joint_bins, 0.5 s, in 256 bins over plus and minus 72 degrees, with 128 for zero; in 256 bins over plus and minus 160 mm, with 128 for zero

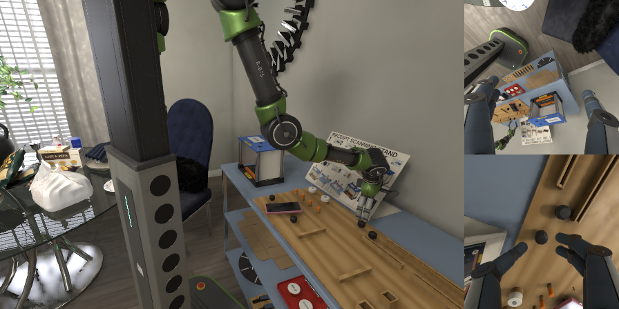R joints 38 15 60 31 -52 123, 493 -495 68, -7 0 -100, -99 -9 7, 44, tips 0 -31 146, 12 30 146, -12 30 147. L joints 81 9 122 44 -109 159, 241 562 392, 16 -29 -94, 88 48 0, 126, tips 0 75 145, 12 -74 147, -12 -74 147. Torso joints 831. Base. Camera -368 -670 582, 65 67 -34, 71 -70 -2

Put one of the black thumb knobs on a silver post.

128 128 128 128 128 128 88 128 128 128 128 128 128 128 128 128 128 128 128 128 128 128 255 128 128 128 128 128 128 128 128 128 128 128 128 128
